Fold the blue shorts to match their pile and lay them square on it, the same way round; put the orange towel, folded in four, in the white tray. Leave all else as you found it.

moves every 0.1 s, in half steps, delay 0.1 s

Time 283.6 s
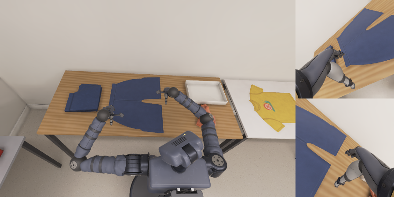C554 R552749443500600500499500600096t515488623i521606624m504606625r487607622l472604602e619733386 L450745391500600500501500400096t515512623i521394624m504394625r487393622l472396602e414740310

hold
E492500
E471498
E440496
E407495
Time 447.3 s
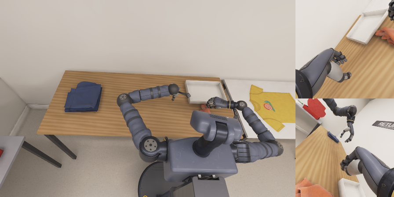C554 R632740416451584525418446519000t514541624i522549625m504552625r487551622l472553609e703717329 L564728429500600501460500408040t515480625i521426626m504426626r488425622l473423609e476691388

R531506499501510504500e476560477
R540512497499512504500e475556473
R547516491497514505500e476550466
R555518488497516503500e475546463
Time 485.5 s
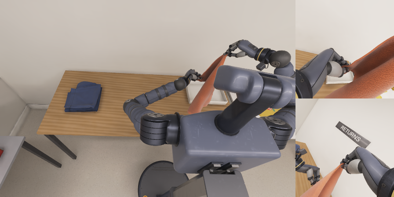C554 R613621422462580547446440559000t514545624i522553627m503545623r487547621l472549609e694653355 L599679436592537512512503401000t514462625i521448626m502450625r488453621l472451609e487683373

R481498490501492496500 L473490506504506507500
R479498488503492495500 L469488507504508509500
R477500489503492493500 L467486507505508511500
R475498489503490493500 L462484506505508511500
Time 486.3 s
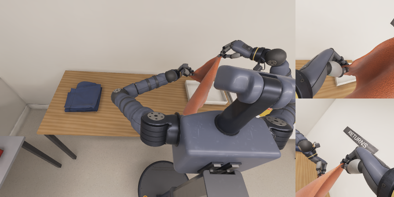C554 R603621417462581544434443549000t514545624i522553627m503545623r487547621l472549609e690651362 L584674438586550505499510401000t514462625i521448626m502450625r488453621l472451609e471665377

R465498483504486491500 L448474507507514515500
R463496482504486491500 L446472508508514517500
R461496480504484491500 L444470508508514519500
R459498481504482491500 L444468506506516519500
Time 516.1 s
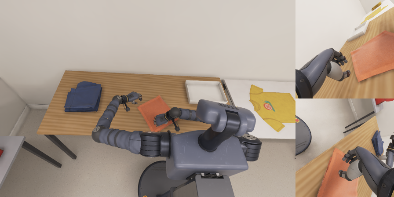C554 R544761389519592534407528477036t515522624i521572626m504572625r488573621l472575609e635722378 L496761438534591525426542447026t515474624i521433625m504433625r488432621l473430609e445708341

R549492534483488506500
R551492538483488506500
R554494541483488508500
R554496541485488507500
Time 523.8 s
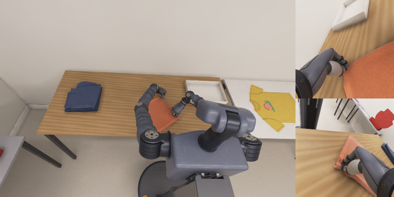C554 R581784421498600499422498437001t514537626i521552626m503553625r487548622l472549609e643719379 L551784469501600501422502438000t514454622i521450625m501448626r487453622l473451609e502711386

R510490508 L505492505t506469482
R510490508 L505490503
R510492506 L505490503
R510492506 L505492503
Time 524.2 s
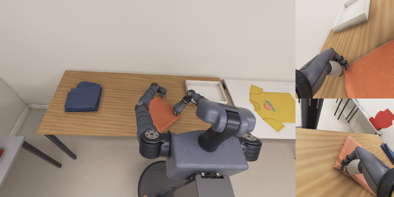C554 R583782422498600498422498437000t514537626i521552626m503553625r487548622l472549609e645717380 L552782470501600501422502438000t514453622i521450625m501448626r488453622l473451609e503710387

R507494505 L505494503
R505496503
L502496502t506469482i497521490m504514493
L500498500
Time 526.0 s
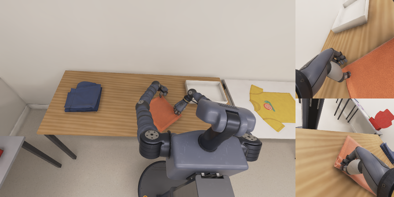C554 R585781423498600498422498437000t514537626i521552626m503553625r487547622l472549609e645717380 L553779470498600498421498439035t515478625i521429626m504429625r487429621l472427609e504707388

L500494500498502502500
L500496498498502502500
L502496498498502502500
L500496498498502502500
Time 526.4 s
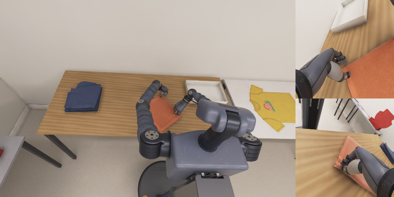C554 R585781423498600498422498437000t514537626i521552626m503553625r487547622l472549609e645717380 L553778470496600497420495440034t515478624i521429626m504428626r487428621l472426609e504706389

L500496500498500502500
hold
hold
L502500498
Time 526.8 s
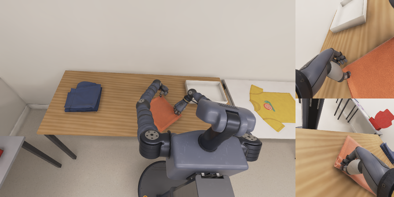C554 R585781423498600498422498437000t514537626i521552626m503553625r487547622l472549609e645717380 L553777470494600496420493440034t515478624i521429626m504428626r487428621l472426609e505706389

hold
hold
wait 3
L498500498
hold
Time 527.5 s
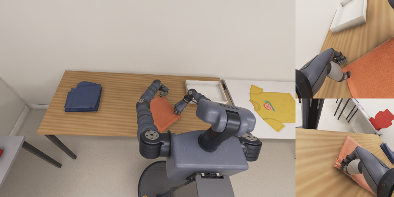C554 R585781423498600498422498437000t514537626i521552626m503553625r487547622l472549609e645717380 L553777469494600496420493440034t515478624i521429626m504428626r487428621l472426609e505706389

hold
hold
L502504502
L502510502
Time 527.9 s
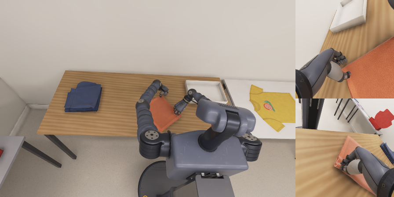C554 R585781423498600498422498437000t514537626i521552626m503553625r487547622l472549609e645717380 L552777469494600496420493440034t515478624i521429626m504428626r487428621l472426609e504706389

L502514500
L502516500
L502516502
L503516503
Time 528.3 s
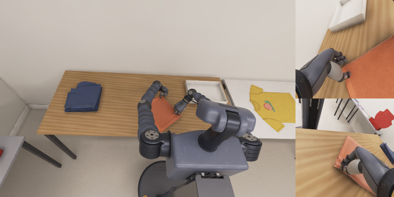C554 R585781423498600498422498437000t514537626i521552626m503553625r487547622l472549609e645717380 L553780469494600496420493440034t515478624i521429626m504428626r487428621l472426609e507707389

L503516503
L502516502
L502514502
L502512502
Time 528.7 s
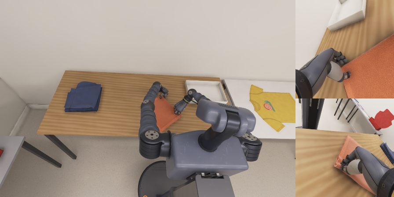C554 R585781423498600498422498437000t514537626i521552626m503553625r487547622l472549609e645717380 L553784470494600496420493440034t515478624i521429626m504428626r487428621l472426609e512707389

L502506500
Lt500499500
hold
hold
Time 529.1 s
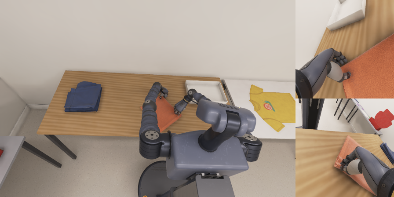C554 R585781423498600499422498437000t514537626i521552626m503553625r487547622l472549609e645717380 L554785470494600496420493440035t515479624i521429626m504429626r487428621l472426609e515707389

Lt500494500i500506500m500506500r500504500l500506500
hold
Li500506500m500506500r500504500l500505500
Lt501494500i500506500m500506500r500504500l500505500
Lt501494500i500506500m500506500r500504500l500505500
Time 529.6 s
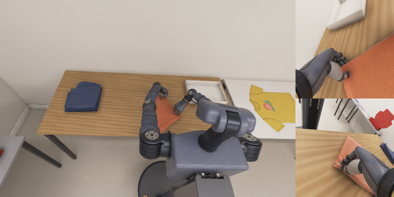C554 R585781423498600499422498437000t514537626i521552626m503553625r487547622l472549609e645717380 L554785470494600496420493440026t514476625i521435626m504434626r487432621l472432609e515707389

Lt501493500i500507500m500506500r500504500l500505500
L500504500t500492499i500507499m500506499r500504500l500505500
Lt500497499i500507499m500506499r500504500l500505500
Li500507499m500506499r500504500l500505500
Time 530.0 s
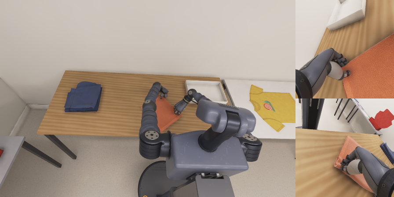C554 R585781423498600499422498437000t514537626i521552626m503553625r487547622l472549609e645717380 L553785470494600496420493440018t515473625i521441626m504440626r487436621l472437609e515707389

Li500506500m500505500r500504500l501505500
Li499507500m500505500r500504500l501505500
Li499508498m500506499r500504500l500505500
Lm500507499r500505500l500504500
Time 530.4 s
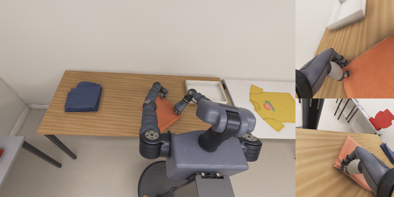C554 R585781423498600499422498437000t514537626i521552626m503553625r487547622l472549609e645717380 L554785470494600496420493440014t515474625i522446627m504446626r487442621l473444609e516707389

Lt500491498i500505498m500503498r500508500l500505500
Lt501476494i499511496m501505497r500509500
Lt503463486i498517492m501508495
Lt504458481i497520489m501510494
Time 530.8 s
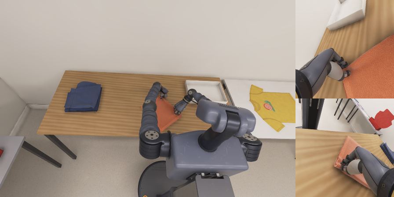C554 R585781423498600499422498437000t514537626i521552626m503553625r487547622l472549609e645717380 L554785470494600496420493440007t516474625i521453625m504450625r487448622l472449609e516707389

Li497521488m501511494
hold
L500504502t504461481m500512494
Li497523488
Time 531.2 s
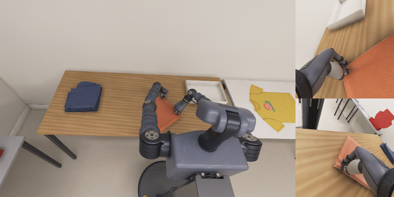C554 R585781423498600499422498437000t514537626i521552626m503553625r487547622l472549609e645717380 L554785470494600496420493440003t517469624i521451625m506450625r487453622l472451609e515707389

L502504500
hold
Lt503461481
hold
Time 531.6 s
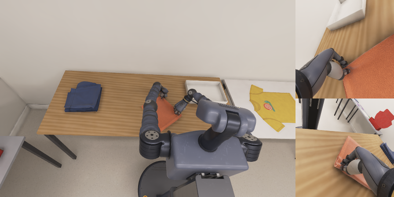C554 R585781423498600499422498437000t514537626i521552626m503553625r487547622l472549609e645717380 L554785470494600496420493440003t517469624i521451625m508451625r487453621l472451609e517706389

hold
L502504500
hold
hold
L500504500
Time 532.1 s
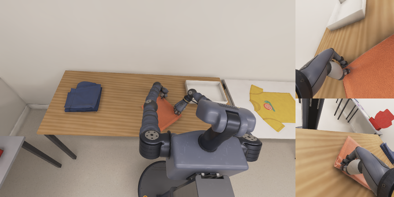C554 R585781423498600499422498437000t514537626i521552626m503553625r487547622l472549609e645717380 L554785470494600496420493440003t517469624i521451625m508451625r487453621l472451609e517706389

hold
hold
R500498502 L498498500500500498500
R502494502 L498490500502500498500
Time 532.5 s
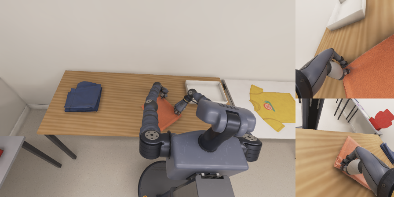C554 R585781423498600499422498437000t514537626i521552626m503553625r487547622l472549609e645717380 L554785470494600496420493440003t517469624i521451625m508451625r487453621l472451609e517706389

R502490502 L498484500503500495500
R502490500 L498480498503500495500
R502490500 L498478498503500495500
R504492499 L498478498503500495500e465494500
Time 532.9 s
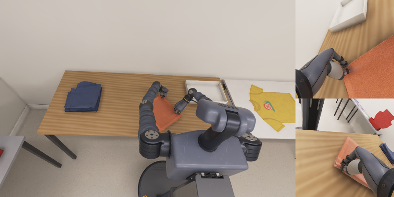C554 R585779424498600498422498437000t514537626i521552626m503553625r487547622l472549609e646716380 L554781470497600498420497440003t517469624i521451625m508451625r487453621l472451609e510708389

R504492499 L498480500503500495500e471492500
R504494499 L498484500t503461481e479496499
R502496500 L498490500
L498496500
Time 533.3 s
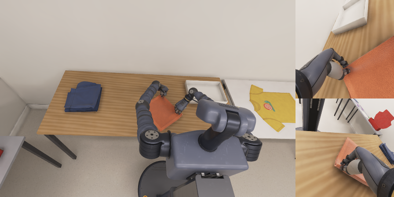C554 R586777424498600499422498437000t514537626i521552626m503553625r487547622l472549609e647715380 L553778470500600500420500440003t517468624i521451625m508451625r487453621l472451609e504707388

hold
hold
R495488495 L495490497
R490476490 L492480494
R487472489500502500500 L490474492502502500500
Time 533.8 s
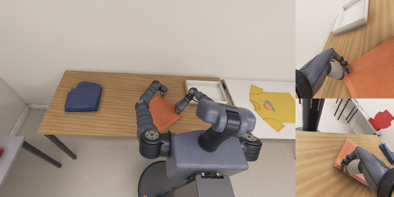C554 R585776423498600498422498437000t514537626i521552626m503553625r487547622l472549609e648715380 L553777470500600500420500440003t517468624i521451625m508451625r487453621l472451609e502707388

R487472489 L488474490
R487470489 L488474490
R487470489 L488472492
R485470489500502500500 L488472490498502500500
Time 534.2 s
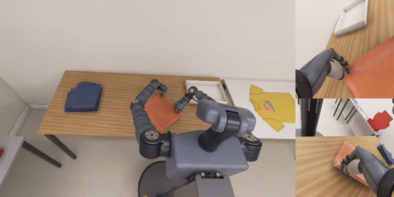C554 R583771421498600499422498438000t514537626i521552626m503553625r487547622l472549609e649714380 L551772469500600501419500441003t517468624i521451625m508451625r487453621l472451609e495705387

R485468487 L486472491
R482466485 L486470491
R480464486 L485466489500502500500
R480464484500502500500 L483466489
